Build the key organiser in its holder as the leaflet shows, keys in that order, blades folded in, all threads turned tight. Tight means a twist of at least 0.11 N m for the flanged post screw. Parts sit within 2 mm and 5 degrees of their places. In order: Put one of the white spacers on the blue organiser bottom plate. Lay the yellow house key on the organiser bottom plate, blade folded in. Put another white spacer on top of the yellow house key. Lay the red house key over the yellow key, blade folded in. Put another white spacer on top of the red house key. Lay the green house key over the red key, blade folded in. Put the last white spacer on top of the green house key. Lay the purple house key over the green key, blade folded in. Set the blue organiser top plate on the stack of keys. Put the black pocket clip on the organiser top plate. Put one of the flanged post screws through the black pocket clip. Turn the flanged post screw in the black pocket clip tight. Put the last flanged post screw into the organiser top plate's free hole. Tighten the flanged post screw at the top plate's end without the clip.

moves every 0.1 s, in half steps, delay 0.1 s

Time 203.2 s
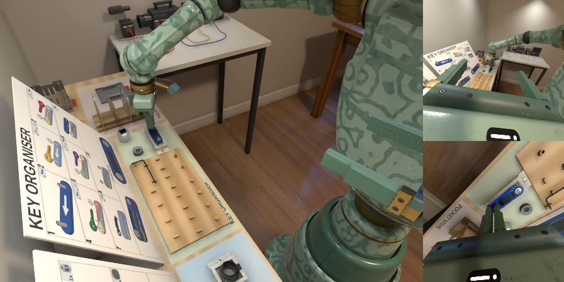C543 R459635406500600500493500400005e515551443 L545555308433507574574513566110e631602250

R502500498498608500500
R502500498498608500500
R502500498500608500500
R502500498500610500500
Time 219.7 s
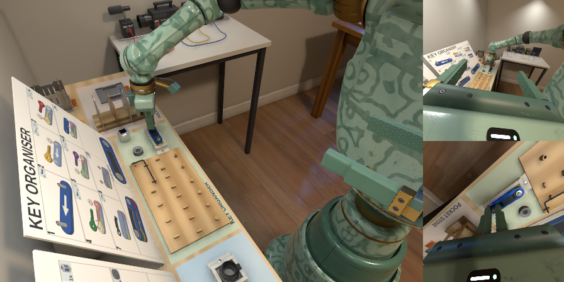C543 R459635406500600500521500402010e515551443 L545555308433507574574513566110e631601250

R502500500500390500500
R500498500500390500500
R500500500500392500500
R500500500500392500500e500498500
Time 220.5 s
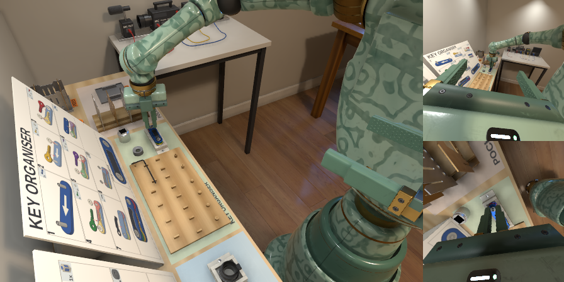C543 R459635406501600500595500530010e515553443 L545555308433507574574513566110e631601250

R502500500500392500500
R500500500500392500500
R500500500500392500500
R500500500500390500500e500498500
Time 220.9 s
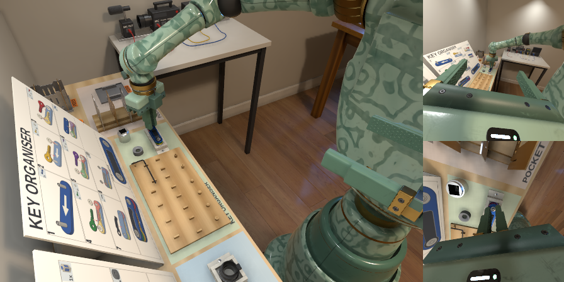C543 R459635406501600500542500591010e516554443 L545555308433507574574513566110e631601250

R502500502500390500500
R500498502500398500500
R500498500500438500500
R502500500500478500500
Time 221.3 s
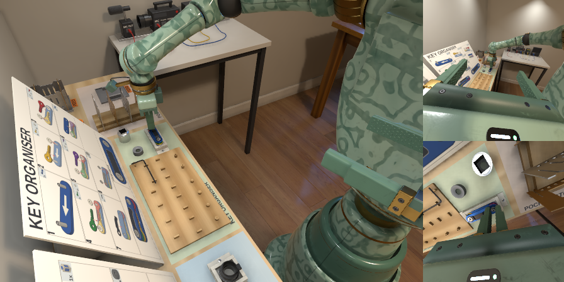C543 R459635406500600500463500593010e516554443 L545555308433507574574513566110e631601250

hold
R500498500500500502490
hold
hold
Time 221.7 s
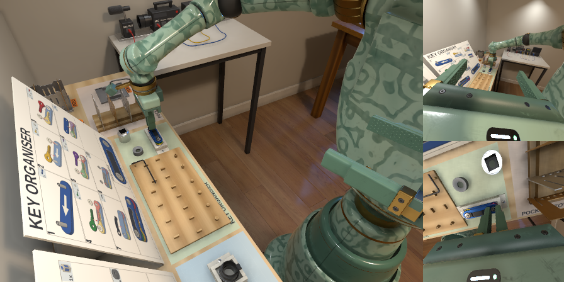C543 R459635406500600500454499589005e516554443 L545555308433507574574513566110e631601250

hold
R502500500500508500500
R502500500500544500500
R500500500498582500500
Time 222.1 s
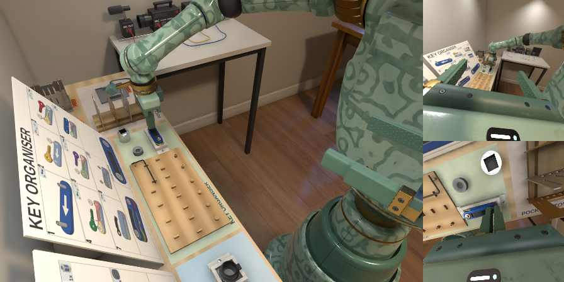C543 R459635406500600500456499590005e516554444 L545555308433507574574513566110e631601250

R500500500498600500500
R500500500500604500500
R500500500500604500500
R502500500500602500500e496490498
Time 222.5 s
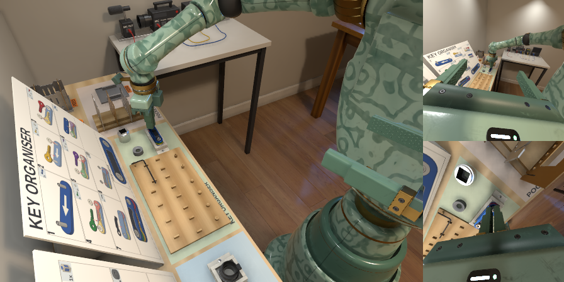C543 R459635406500600500524500597005e516554443 L545555308433507574574513566110e631601250

R502500500500602500500
R502500500500604500500
R500500500500604500500
R500500500500604500500
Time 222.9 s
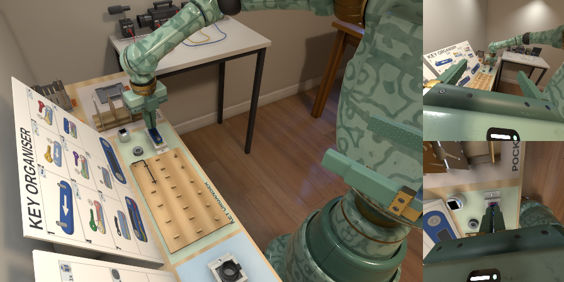C543 R459635406500600500585500552005e516553443 L545555308433507574574513566110e631601250

R502500500498604500500
R502500500498604500500
R502500500500604500500
R502500500500602500500
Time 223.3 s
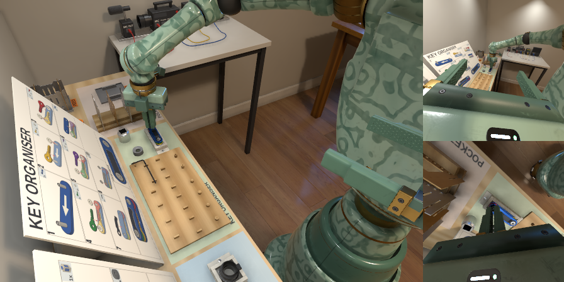C543 R459635406500600500597500475005e516553443 L545555308433507574574513566110e631601250

R502500500500602500500e496492498
R502500500498604500500
R502500498498604500500
R502500498500604500500
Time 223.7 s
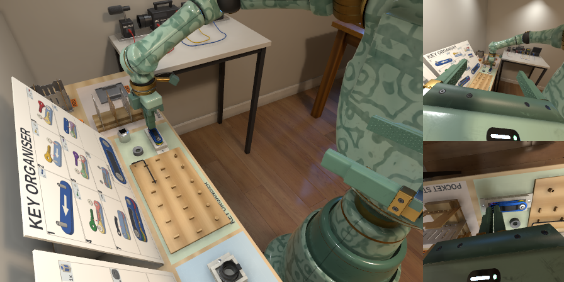C543 R459635406500600500551500414005e515551443 L545555308433507574574513566110e631602250

R502500498500602500500
R502500498498602500500
R502500498498602500500
R502500498498602500500e496492496
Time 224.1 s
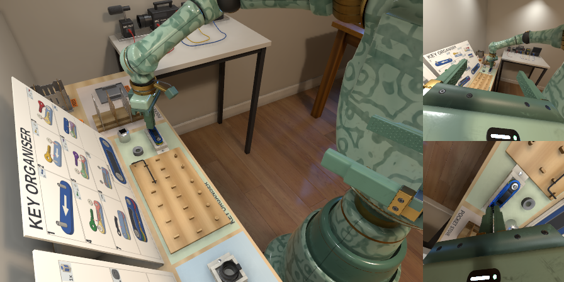C543 R459635406500600500475500403005e515551443 L545555308433507574574513566110e631602250

R502500498498604500500
R502500498498604500500
R502500498498604500500
R502500498500596500500
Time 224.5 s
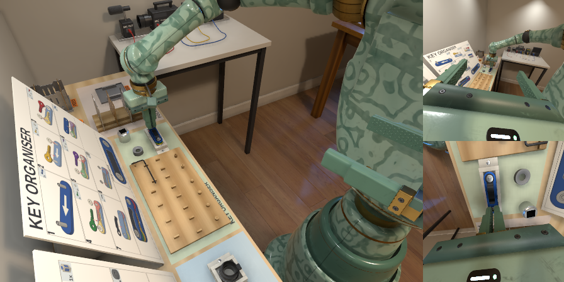C543 R459635406500600500414500449005e515550443 L545555309433507574574513566110e631601250

R502500498500560500500
hold
R502500498498504500500
hold
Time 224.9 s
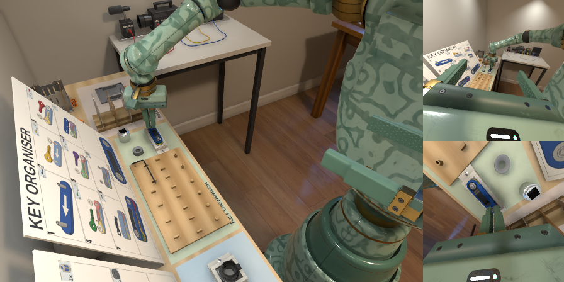C543 R459635406500600501400500493005e514550443 L545555308433507574574513566110e631601250

R502500498500500500510
R502500498500498500506
R500500498
hold
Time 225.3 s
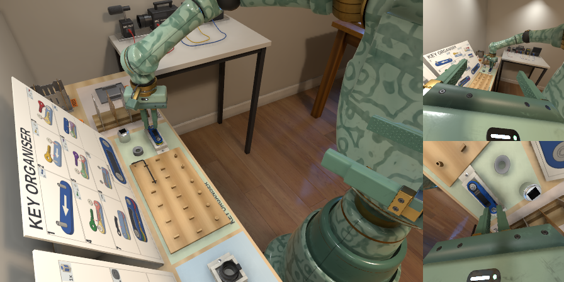C543 R459635406499600500400499493011e514550443 L545555308433507574574513566110e631601250

R500500500500496500500
R500498500500478500500
R500498502500456500500
R498498502500446500500
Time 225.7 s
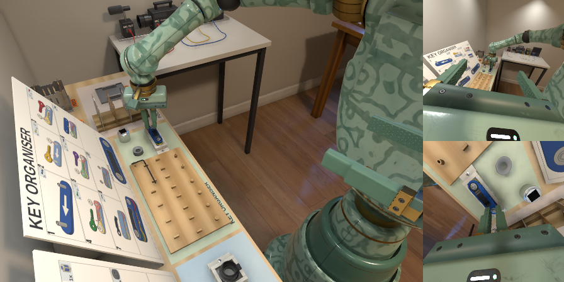C543 R459635406500600500401500486011e514550443 L545555308433507574574513566110e631601250

R498498502500446500500
R498498500500446500500
R498498500500446500500
R500498500500446500500
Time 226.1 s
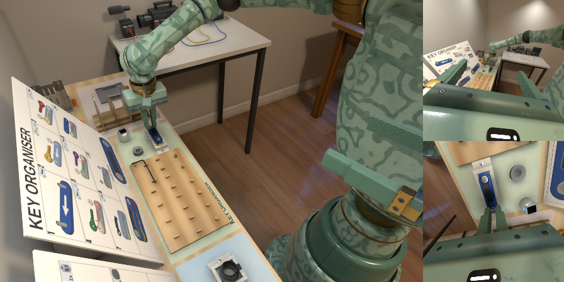C543 R459635406499600500415499447011e515550443 L545555308433507574574513566110e631601250

R500498502500446500500e496496498
R498498502502446500500
R498498502502446500500
R500500502500446500500
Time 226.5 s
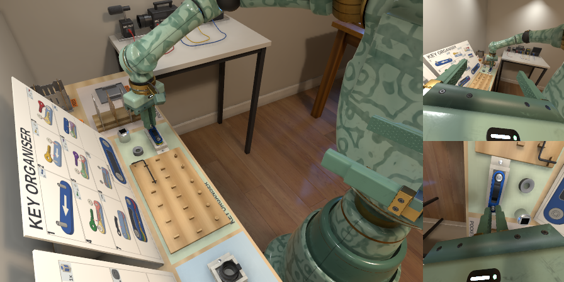C543 R458635406500600500444500417011e514550443 L545555308433507574574513566110e631602250

R500500502500442500500
R500498500500422500500
R500498500500402500500
R500498500500394500500
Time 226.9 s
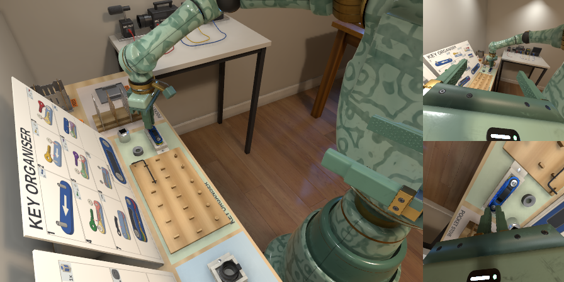C543 R458635406500600500490500401011e515551443 L545555308433507574574513566110e631602250

R500500500502392500500
R500500500502390500500
R500500500500390500500
R502500500500390500500e500498500
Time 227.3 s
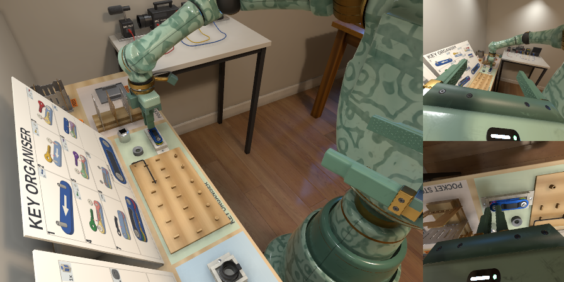C543 R458635406500600500566500425011e515552443 L545555308433507574574513566110e631602250

R502500502502390500500
R500500502502392500500
R500500500500392500500
R500500500500390500500
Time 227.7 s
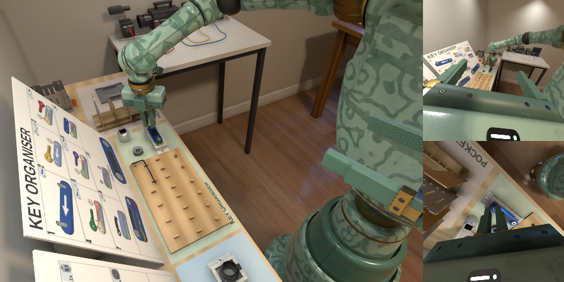C543 R458635406500600500600500498011e515553443 L545555308433507574574513566110e631601250

R500500502500390500500
R500500502500390500500
R500502500502398500500
R500502500500434500500
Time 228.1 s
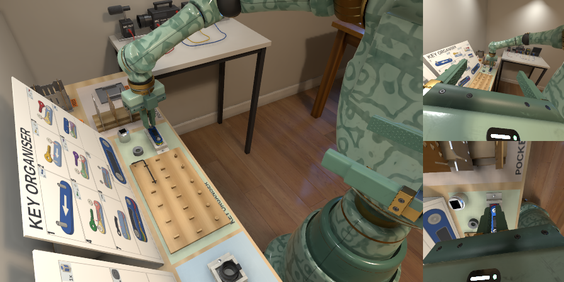C543 R458635406501600500569500573011e516554443 L545555308433507574574513566110e631601250

R502502500500472500500
R502504500
R500504500
R500502500
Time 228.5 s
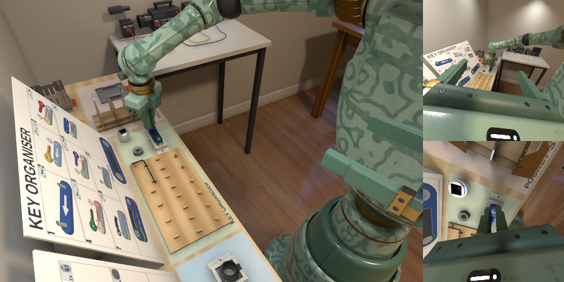C543 R458636406500600500543500590011e516555442 L545555308433507574574513566110e631601250

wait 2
R500500502
R500498502
R504498500
R508498495500500500489e500490504
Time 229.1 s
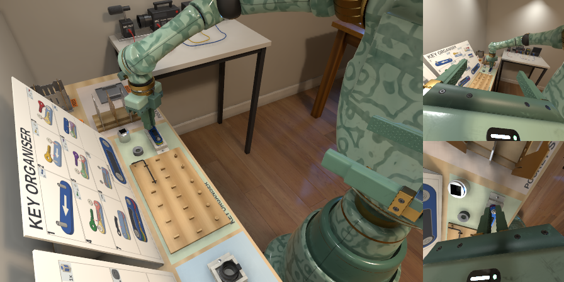C543 R458636407500600500543500590011e516555443 L545555308433507574574513566110e631601250

hold
R504498500
hold
hold
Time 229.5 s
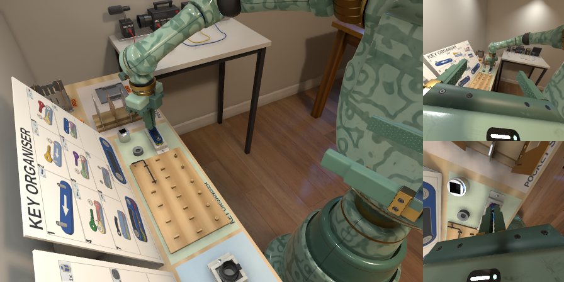C543 R459635406500600500543500590005e516554443 L545555308433507574574513566110e631602250

hold
R502498500500506500500
R502498500500534500500
R502498500500562500500
R502500500500576500500
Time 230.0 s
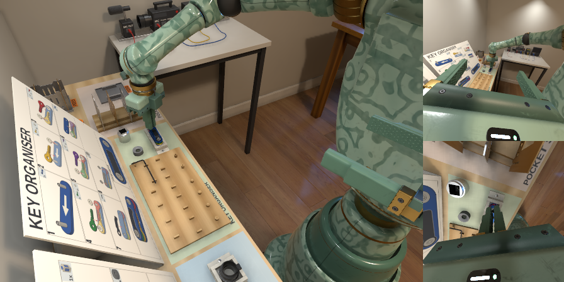C543 R459635406500600500553500585005e516554443 L545555308433507574574513566110e631602250

R502500500500578500500
R500498500500578500500
R500498500500578500500
R500498500498578500500
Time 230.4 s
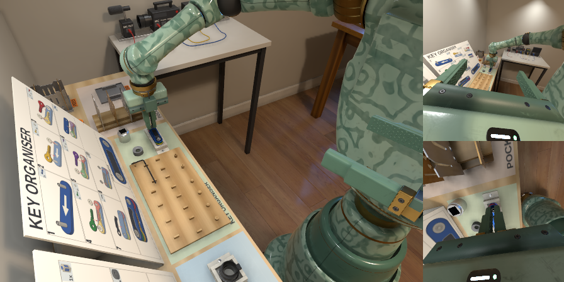C543 R459635406500600500591500542006e516553443 L545555308433507574574513566110e631602250

R500500500498578500500
R500500500500578500500
R502498500500572500500
R502498498500546500500
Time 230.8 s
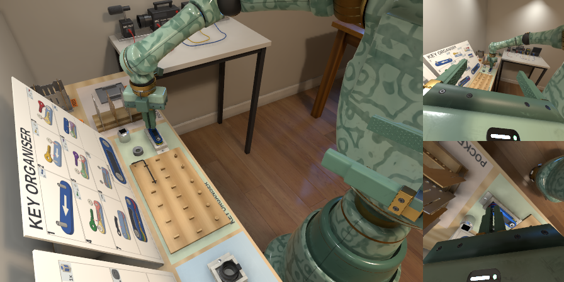C543 R459635406500600500599500484006e515553443 L545555308433507574574513566110e631602250

hold
hold
hold
R500498498498530500500e498494498
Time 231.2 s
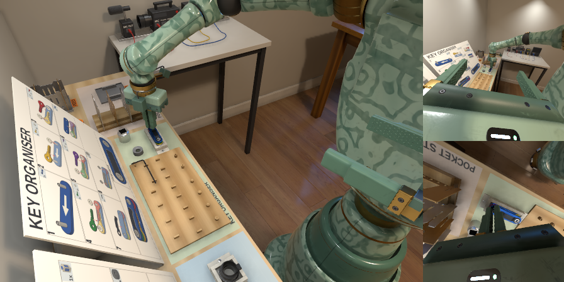C543 R459635406500600500593500464006e515553443 L545555309433507574574513566110e631602250

R500498498498554500500
R500500498500538502500
R500500498500514500500
hold
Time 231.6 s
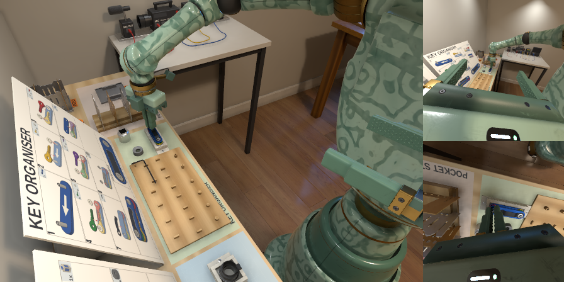C543 R459635406500600500582500442006e515552443 L545555309433507574574513566110e631601251

hold
R500498498500528502500
R500498498500552502500
R500500498498538500500
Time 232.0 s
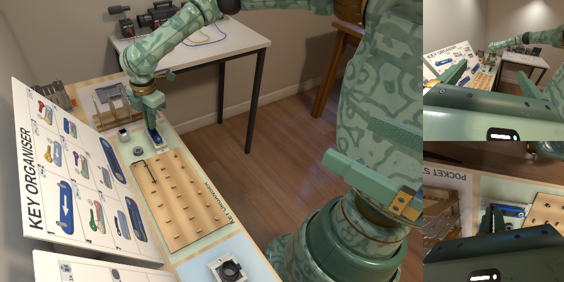C543 R459635406500600500575500434006e515552443 L545555309433507574574513566110e631601251

hold
hold
R500500500500528500500
R500500500500552500500
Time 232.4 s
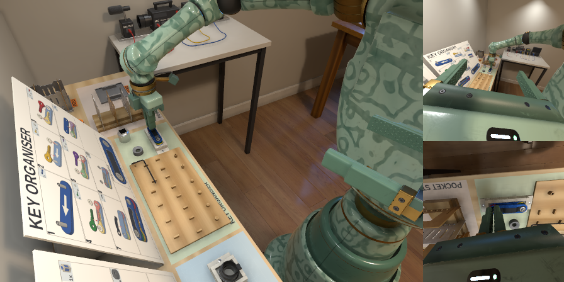C543 R459635406500600500563500422005e515552443 L545555309433507574574513566110e631601251

R500500500500538500500
R500500500500514502500
hold
R500500500500500500500
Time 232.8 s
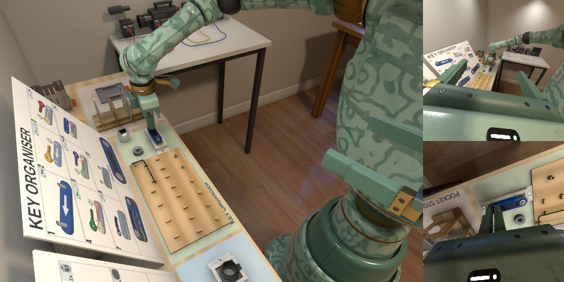C543 R459635406500600500541500409005e515552443 L545555308433507574574513566110e631601251

hold
R500500500500500500510
R500500500500500500508
hold
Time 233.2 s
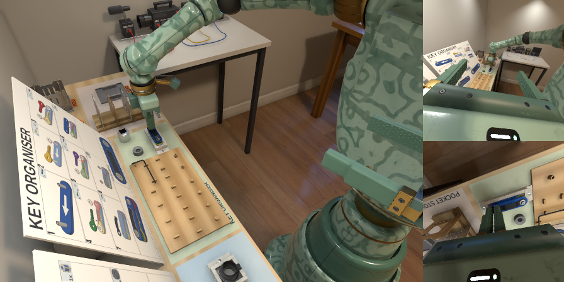C543 R459635406500600500541500409009e515552443 L545555308433507574574513566110e631601250

hold
hold
hold
hold
R502500496498500500503
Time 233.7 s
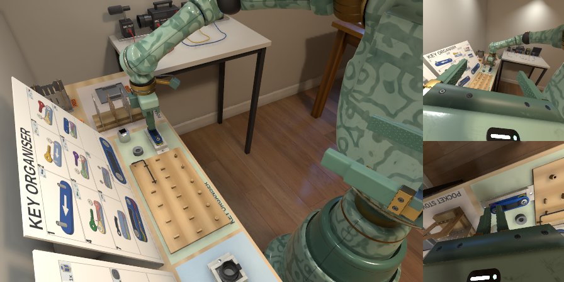C543 R459635407500600500541500409013e515552443 L545555309433507574574513566110e631601251

R502500496498496500503
R502498496500480500503
R502498494500462500496
R502498496498452498500
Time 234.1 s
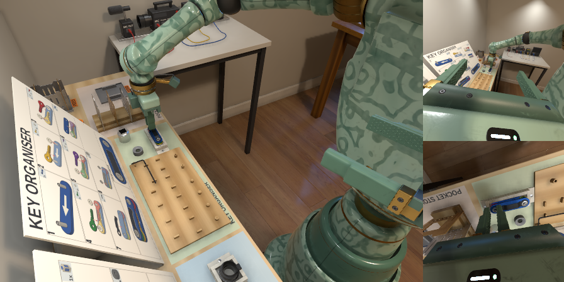C543 R459635407500600501550501413015e515552443 L545555309433507574574513566110e631601251

R502498498498446498500
R500496500500428500500e496494498
R498498502500412500500
R496498500500404500500
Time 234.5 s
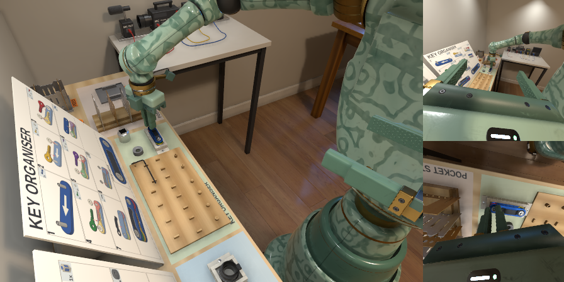C543 R459635406500600500585500447011e515552443 L545555308433507574574513566110e631601250

R498498500500402500500
R500500502502402500500
R500500502500402500500
R500500500500402500500
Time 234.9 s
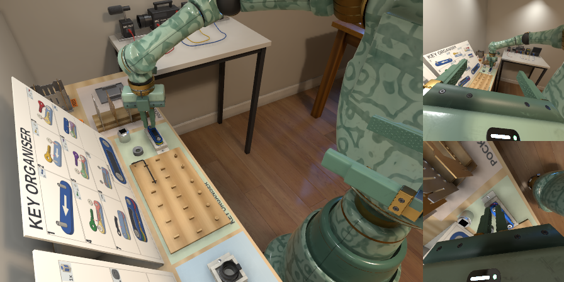C543 R458635406501600500598499518011e515553442 L545555308433507574574513566110e631601250

R500500502500402500500
R500500500500402500500
R500500500500408500500
R500500500500440502500
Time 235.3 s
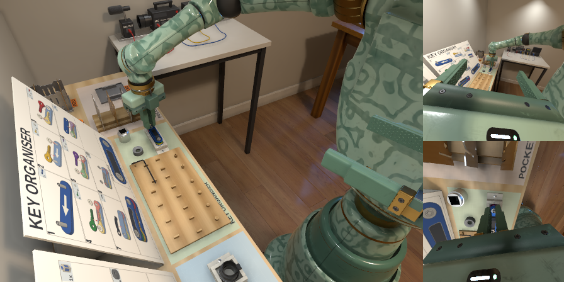C543 R458635406501600500560500580011e515554443 L545555308433507574574513566110e631601250

R500502500500476502500
R500502500500494500500
hold
hold
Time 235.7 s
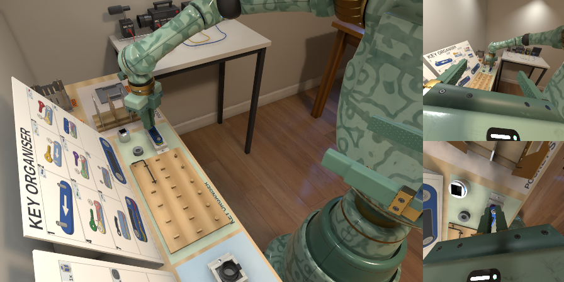C543 R458636406500600500543500590011e516555442 L545555308433507574574513566110e631601250

R502498500500500500490
hold
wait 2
R500500500
R500506500
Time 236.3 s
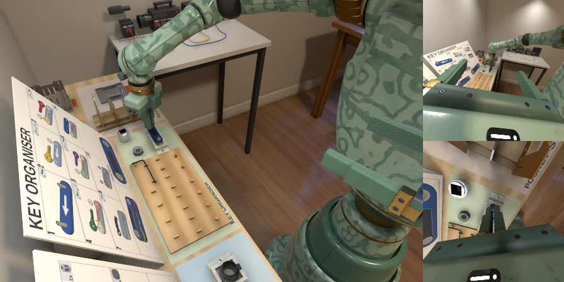C543 R458635406500600500543500590005e516555443 L545555308433507574574513566110e631601250

R500512500
R502518500
R502522502500506500500
R502522502500534500500e498500496
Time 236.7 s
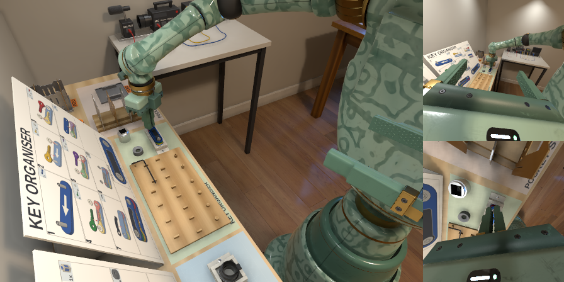C543 R458636406500600500544500590006e516555442 L546555308433507574574513566110e631601250

R502522504500562500500
R504522504500576498500
R504522504500580498500
R504522504502580498500
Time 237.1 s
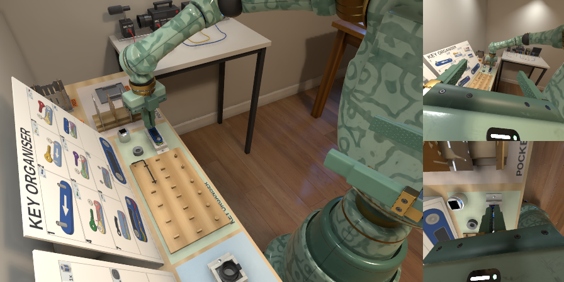C543 R458636407500600499579501561006e516554443 L546555308433507574574513566110e631601251

R506522504502580498500
R506522502500582498500
R506520502500576498500
R506516502500548498500
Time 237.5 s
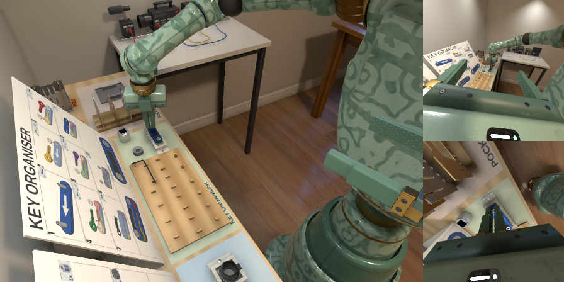C543 R459636407499600499600501505006e516554443 L546555308433507574574513566110e631601251

R504510502
R504506502
R504500502502500498510
R504498502502500500508
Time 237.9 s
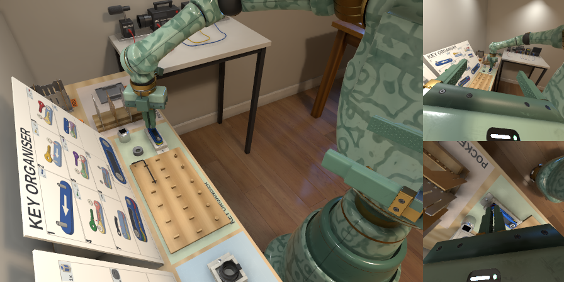C543 R459636407500600499600500492005e516553444 L545555308433507574574513566110e631601251

hold
hold
R500500500
hold
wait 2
